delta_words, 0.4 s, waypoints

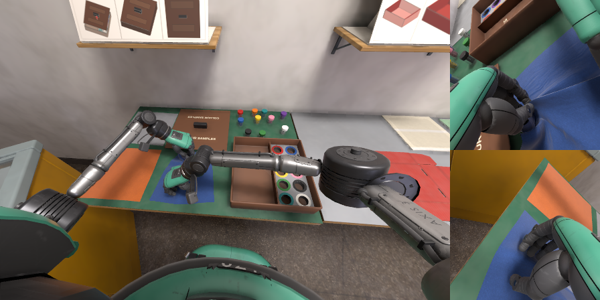R -172 533 226, -1 100 0, -100 -1 2, 36, tips 15 21 124, 21 72 125, 4 72 125, -13 73 122, -28 75 110. L -172 527 385, 1 100 0, -100 1 0, 0, tips 20 -51 120, 19 -61 125, 5 -38 120, -12 -48 122, -27 -51 109. Base. Head 8 46. Camera 560, -1 78 62, 100 1 0

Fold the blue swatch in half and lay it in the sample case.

R open 23t500488500i500512500m500512500r500512500l501509500 L up 2t501473482i500522491m500502498r500500500l500499500 B500500500 E500500
